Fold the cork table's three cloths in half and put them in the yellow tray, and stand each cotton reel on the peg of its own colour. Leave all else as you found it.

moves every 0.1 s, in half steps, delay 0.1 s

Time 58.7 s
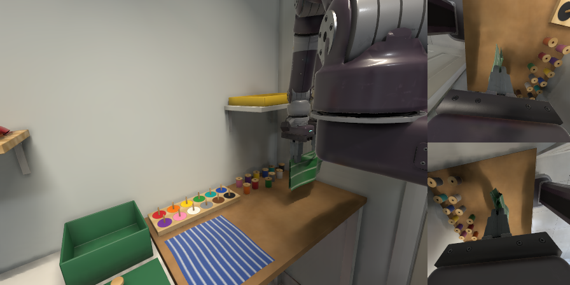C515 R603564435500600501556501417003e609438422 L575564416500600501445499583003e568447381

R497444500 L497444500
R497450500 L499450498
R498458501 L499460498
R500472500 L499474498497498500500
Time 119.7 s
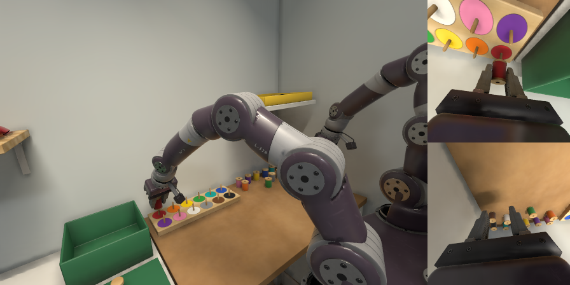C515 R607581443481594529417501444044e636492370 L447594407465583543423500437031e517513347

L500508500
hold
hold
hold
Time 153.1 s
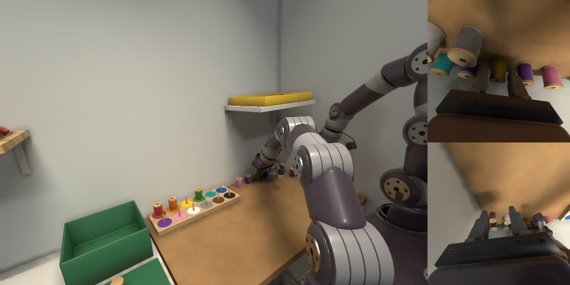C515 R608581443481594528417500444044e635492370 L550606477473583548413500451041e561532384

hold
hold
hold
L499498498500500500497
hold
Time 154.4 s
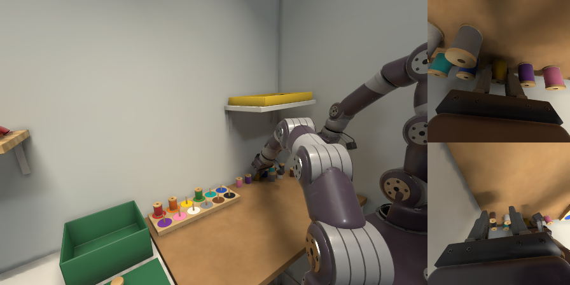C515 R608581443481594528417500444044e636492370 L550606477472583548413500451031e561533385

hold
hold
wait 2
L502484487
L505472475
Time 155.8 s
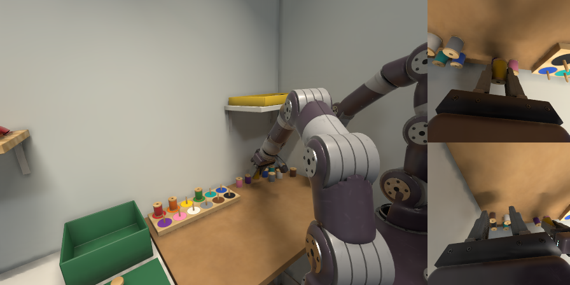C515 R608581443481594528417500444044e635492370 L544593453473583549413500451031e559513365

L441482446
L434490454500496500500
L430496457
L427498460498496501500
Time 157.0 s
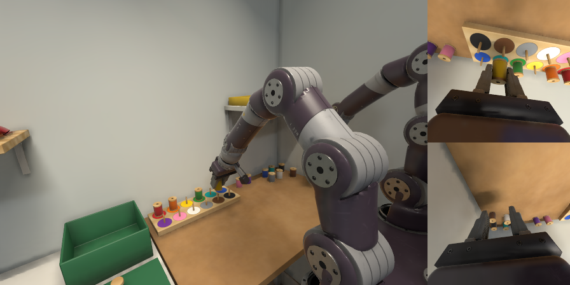C515 R608581443481594528417500444044e636492370 L500589427470583547415500447031e543502348

L426496463500496500500
L426498463498496501500
L427500473500496503500
L430504486
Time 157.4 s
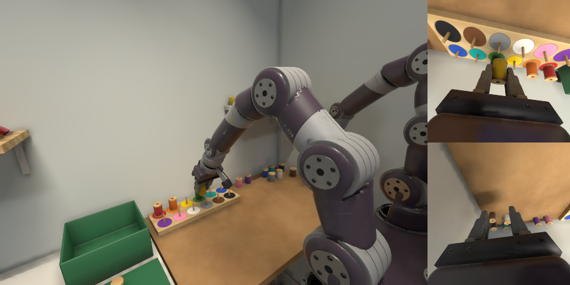C515 R608581443481594528417500444044e636492370 L485589419469583546417500445031e537502346

L437508506500498500500
L447508524
L461508528
L473506520
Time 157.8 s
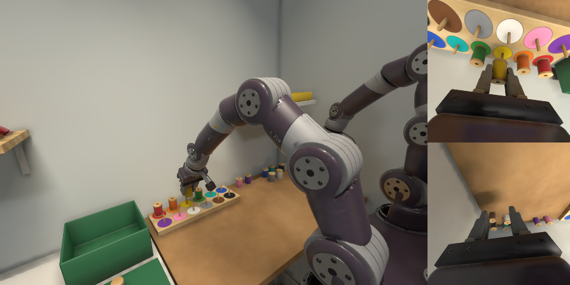C515 R608581443481594529417500444044e636492370 L472591422469583546417500444031e529506350

L486502512
hold
hold
hold
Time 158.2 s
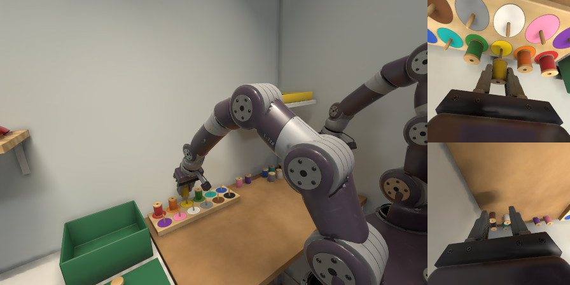C515 R608581443481594529417501444044e636492369 L469592424469583546417500444031e526509352

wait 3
L503496497
L504496499
hold
L502498499
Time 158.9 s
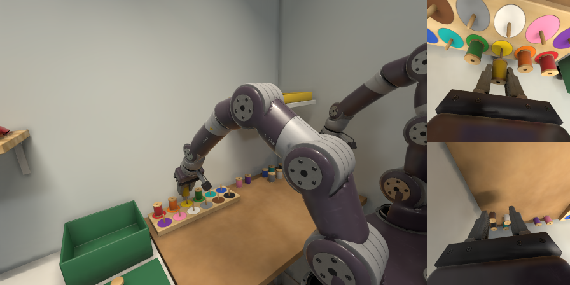C515 R608581443481594528417501444044e636492370 L469592424469583546417500444031e527509352

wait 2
L500498497
L500500494
L500502494
L500504497
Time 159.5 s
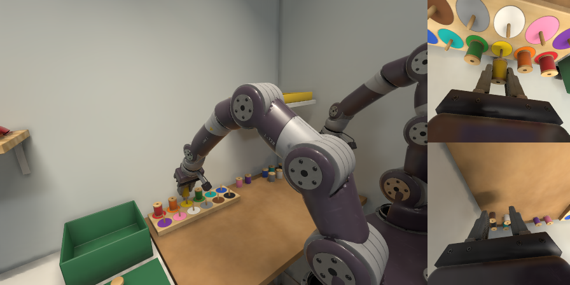C515 R608581443481594528417500444044e636492370 L469592423469583546417500444031e527509352

L502506499
L502508499
L502512499
L502516499
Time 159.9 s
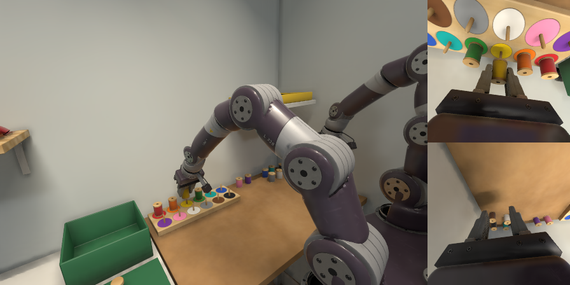C515 R608581443481594528417500444044e636492370 L469594423469583546417500444031e526509353

L502520499
L500520497
L500518497
L502514499
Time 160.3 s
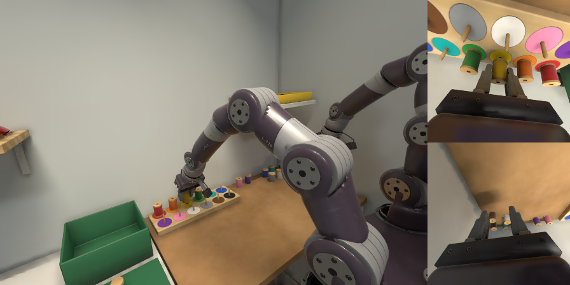C515 R608581443481594528417500444044e636492370 L469598423469583546417500444031e525511354

L502512499
L502508499
hold
L502500499
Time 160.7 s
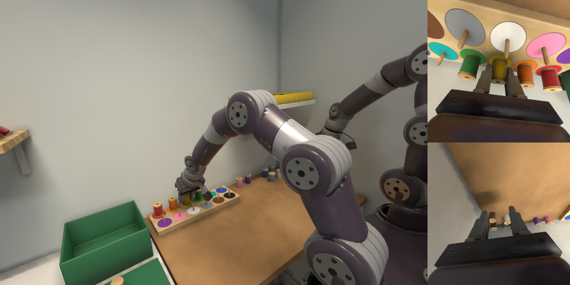C515 R608581443481594529417501444044e636492370 L469601423469583546417500444031e524512355

hold
hold
hold
L502500499500500500511
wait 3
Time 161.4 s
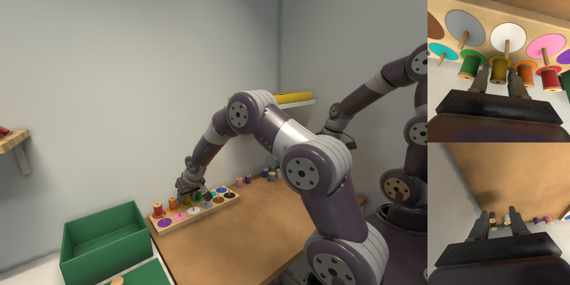C515 R608581443481594528417500444044e635492370 L470601423469583546417500444042e524512355

hold
hold
L504480492
L511462485
L520448480
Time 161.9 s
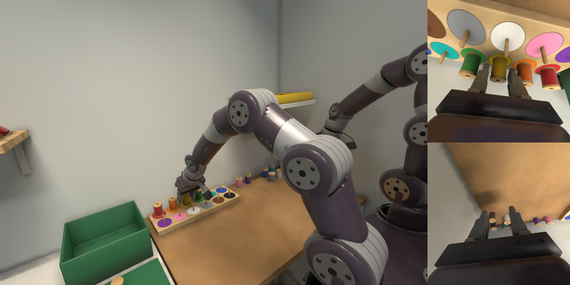C515 R607581443481594528417501444044e636492370 L470599423468583546417500444042e525511354

L528444481
L543458495
L559476510500502500500
L569490523500504500500
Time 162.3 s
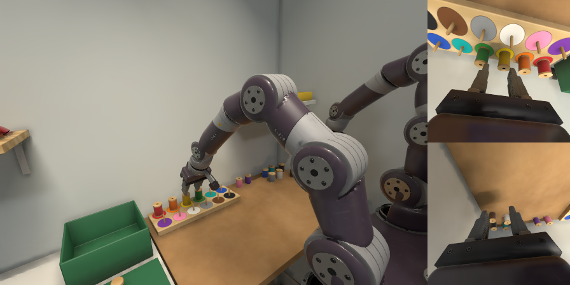C515 R608581443481594529417501444044e636492370 L477589421468583546417500444042e531505348

L576498527499504498500
L577500529499504498500
L579500528500504500500
L579500528500504500500
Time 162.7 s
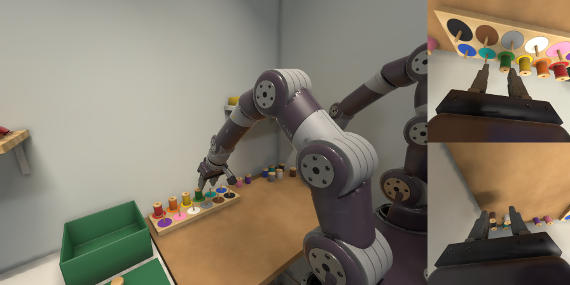C515 R608581443481594528417501444044e636492370 L493589426469583547416499446042e538503349

L578500530502504499500
L577502529502504499500
L577500529
L577502529499504498500
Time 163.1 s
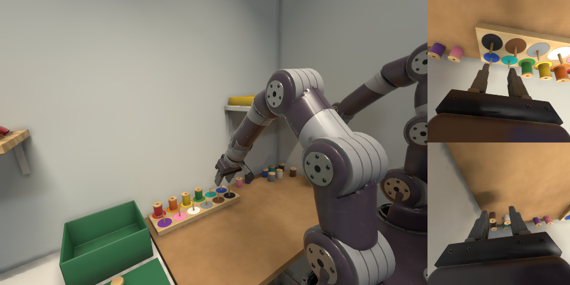C515 R608581443481594528417501444044e636492370 L509589433470583548415499448042e545503351

L577504532
L572508536502504499500
L568510542
L564512545
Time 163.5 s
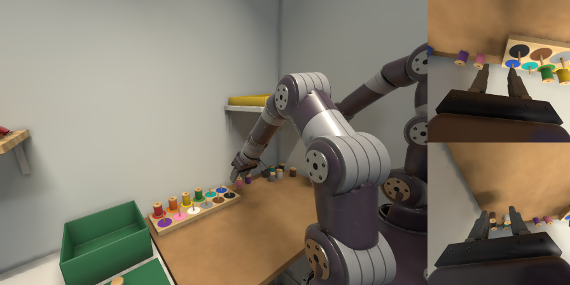C515 R608581443481594529417501444044e636492370 L525590441471583548414499449042e550505354

L564512548500502500500
L560514549
L551516551502502499500
L536520551502502499500
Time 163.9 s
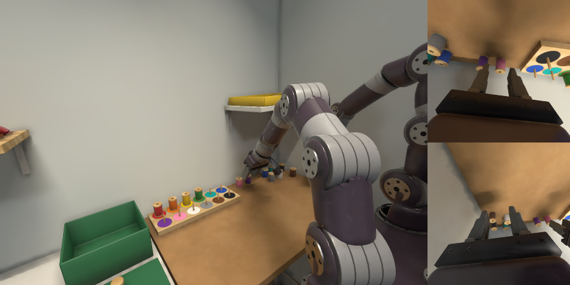C515 R608581443481594529417501444044e636492370 L538594451471583548413499450042e555510363

L519522550
L508518543
L503512531
L500506516
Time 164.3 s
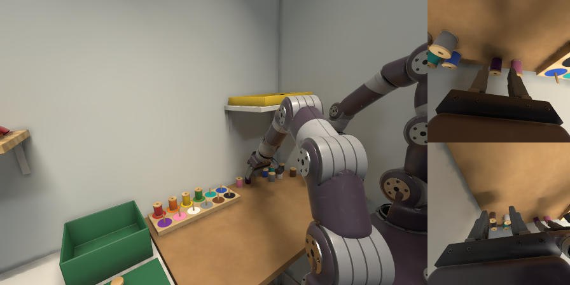C515 R608581443481594529417501444044e636492370 L542598461472583548413499450042e557517372

hold
hold
hold
hold
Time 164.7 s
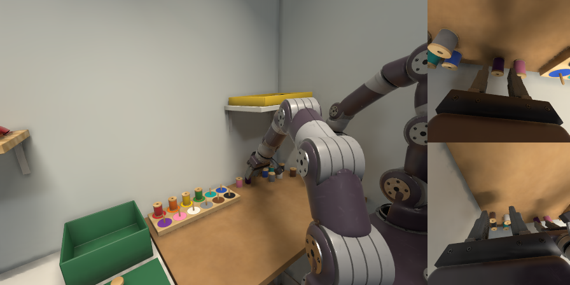C515 R608581443481594528417500444044e636492370 L542599463472583548413500451042e557519374

hold
hold
L497498497
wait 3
L498502501
L495506504
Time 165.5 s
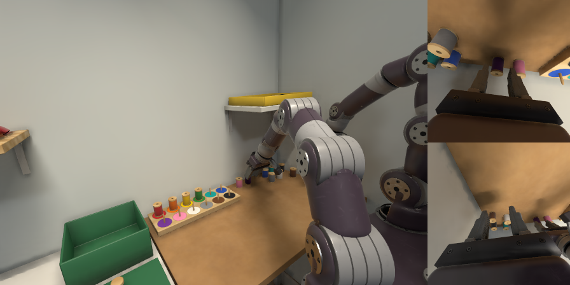C515 R608581443481594528417500444044e636492370 L542599463472583548413500451042e557519373

L492512509
L490514513
L492516515
L492516515
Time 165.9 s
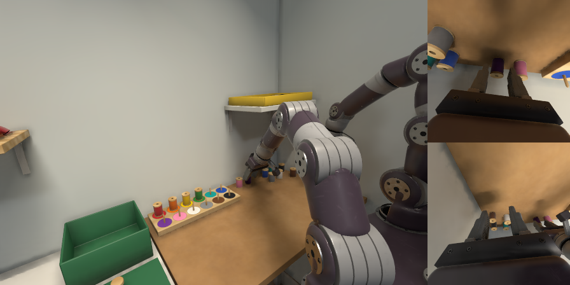C515 R608581443481594528417500444044e636492370 L540601465472583548413500451042e557521376

L492516512
L491512511
L494510508
L497506505
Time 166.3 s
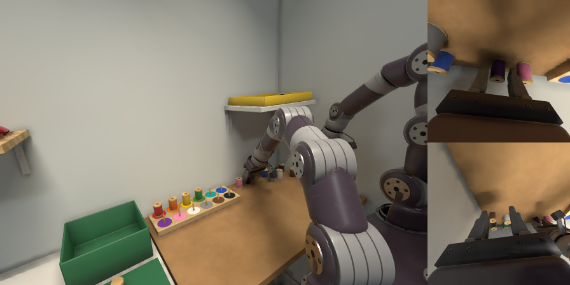C515 R608581443481594528417500444044e636492370 L539605468472583548413500451042e556525379

L498502501
hold
hold
L499498498500500500497
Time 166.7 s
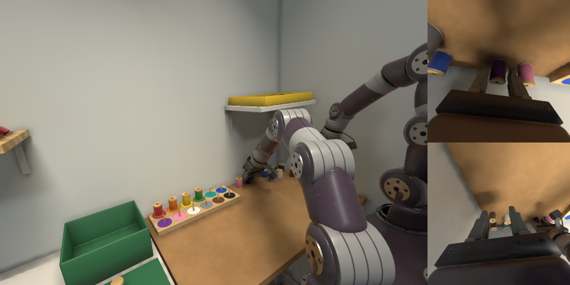C515 R608581443481594528417500444044e636492369 L538606469472583548413500451042e555526380

hold
L499498498500500500497
hold
L500496497500500500497
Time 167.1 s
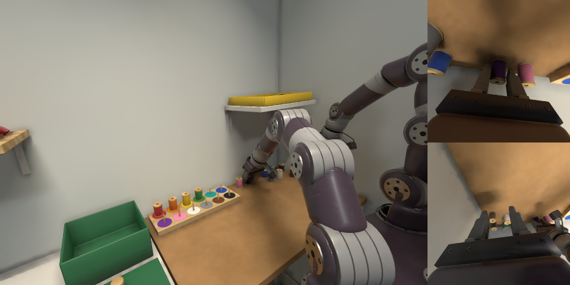C515 R608581443481594528417500444044e636492370 L538606470472583548413500451036e555526380

hold
L500498497500500500497
hold
L500498497502500499497
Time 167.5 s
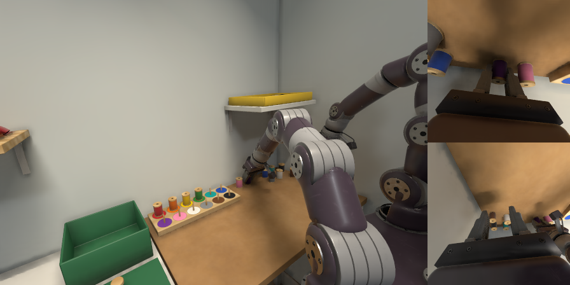C515 R608581443481594528417500444044e636492370 L538606469472583548413499451031e555526380

hold
hold
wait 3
L502486487
L506472476
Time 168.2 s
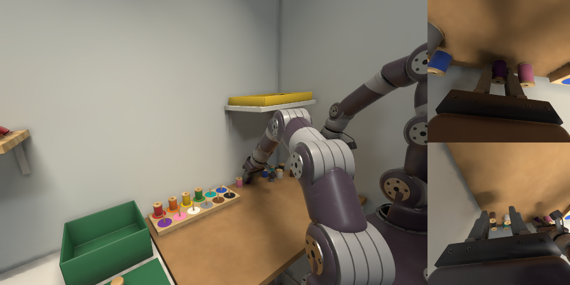C515 R608581443481594528417500444044e636492370 L538606469473583549413500451030e555526380

L511462457
L512460440
L503462432
L490466432
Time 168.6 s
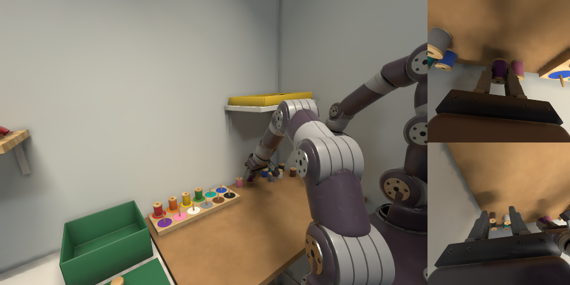C515 R608581443481594528417500444044e636492370 L540599461473583549413500451030e556518372

L471470435
L458472438
L453474438
L449476441
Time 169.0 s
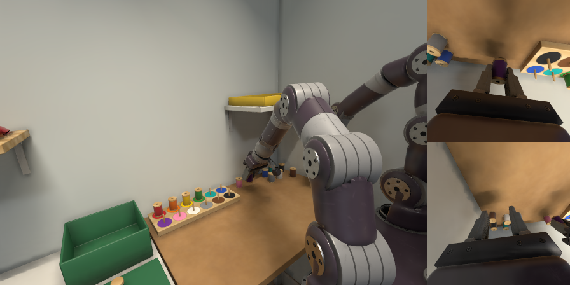C515 R608581443481594528417500444044e635492370 L535593448473583549413501451030e554509360

L442482444498498501500
L438490448498496501500
L434496451498494501500
L431496453500494500500
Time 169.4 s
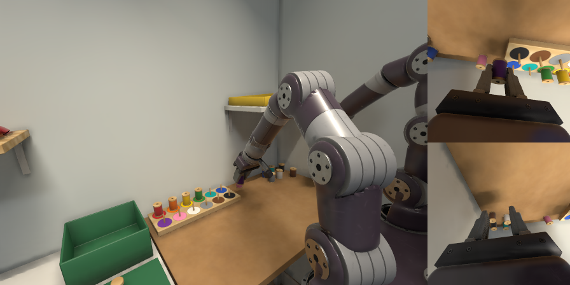C515 R608581443481594528417500444044e636492370 L524590436472583549413500450030e550504351

L430498455500494500500
L430498455498494501500
L431498453498494501500
L431498453500494500500
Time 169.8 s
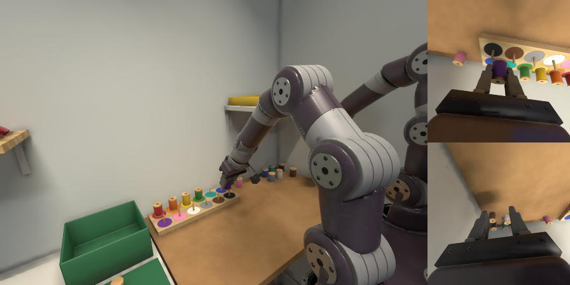C515 R608581443481594528417500444044e636492370 L509589427470583548415500447030e546502346

L431496453500494500500
L430496455498494501500
L430498455498494501500
L430498455498494501500
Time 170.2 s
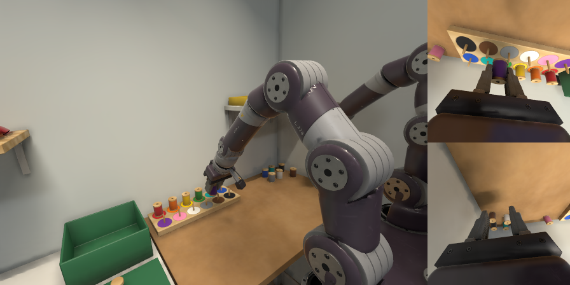C515 R608581443481594528417500444044e635492370 L495589417469583546417500444030e542500343

L430498452498494501500
L431498453500494500500
L431498453500494500500
L430500455500494503500
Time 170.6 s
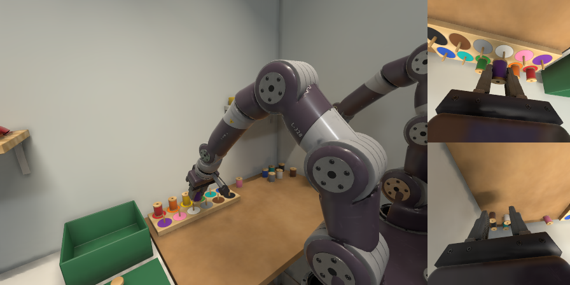C515 R608581443481594528417500444044e636492370 L480589408467583545419500441030e537500340

L428502459500494503500
L428506464500494500500
L431508472
L439510478
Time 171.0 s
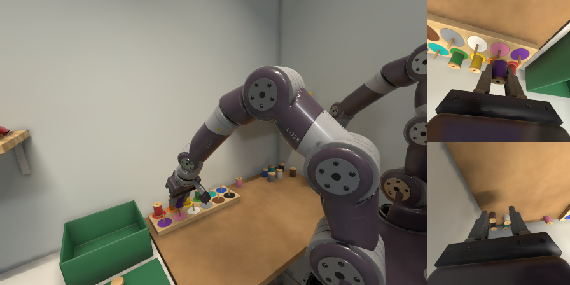C515 R608581443481594529417500444044e636492370 L465590400465583544422500438030e530503339

L452506483498498501500
L466502487
L484500493
hold
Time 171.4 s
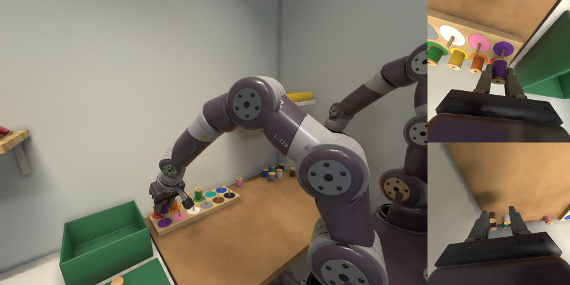C515 R607581443481594529417500444044e636492370 L454591396465583543422500437030e524506339

L502498499
hold
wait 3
L503498500
hold
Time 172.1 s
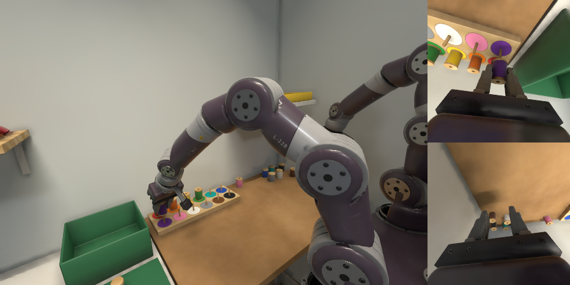C515 R608581443481594529417501444044e636492370 L454592396465583543422500437030e523506339

L503498500
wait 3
L502500499
L502502499
L502504499
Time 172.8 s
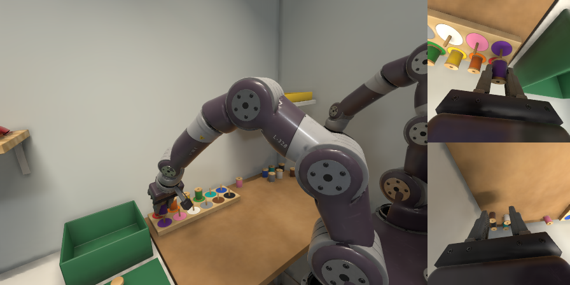C515 R608581443481594529417501444044e636492370 L454592396465583543422500437030e523506339

L502506499
L502508499
L502512499
L502516499
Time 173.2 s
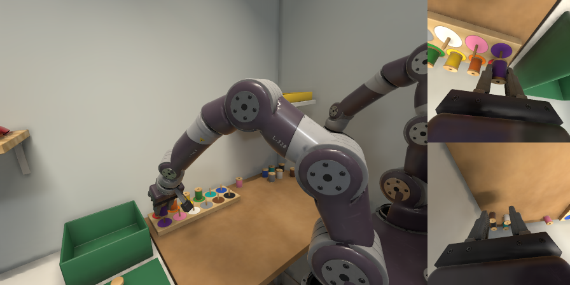C515 R608581443481594529417501444044e636492370 L454593396465583543422500437030e523507340

L502518499
L502518499
L502516499
L502514499
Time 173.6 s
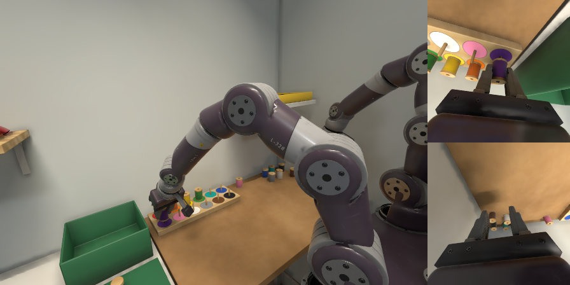C515 R608581443481594529417501444044e636492370 L454597396465583543422500437030e522509340

L502512499
L502508499
L502502499
hold
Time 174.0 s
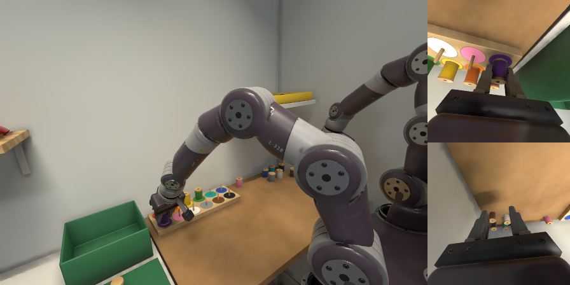C515 R608581443481594529417501444044e636492370 L454601396465583543422500437030e521510341

hold
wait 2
L502498499500500500511
hold
hold
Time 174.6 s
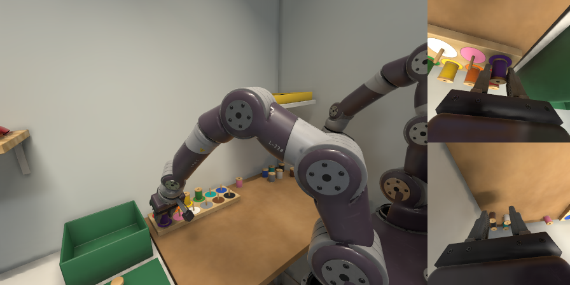C515 R608581443481594529417501444044e636492370 L454601396465583543422500437041e521510341

hold
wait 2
L505482493
L511464488
L521448485
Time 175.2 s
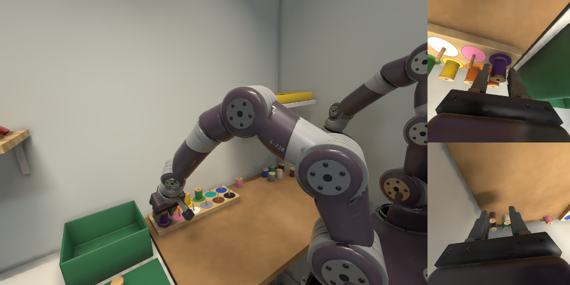C515 R607581443481594528417501444044e636492370 L455598395465583543423500437041e521510340

L531444490
L545460509500502500500
L556480529500504500500
L563494541500504500500
